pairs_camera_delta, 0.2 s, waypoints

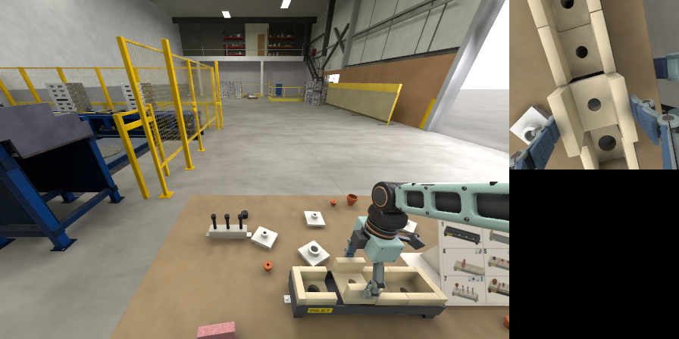R 303 307 501, -1 88 47, 0 47 -88, 95. Base. Camera 651, 0 -89 -46

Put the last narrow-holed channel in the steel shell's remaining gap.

position x=+1 y=+3 z=+2 rotation rx=+0.1 ry=+0.0 rz=+0.0 grip=-13 | base forward=+0 left=+0 turn_left=+0.0
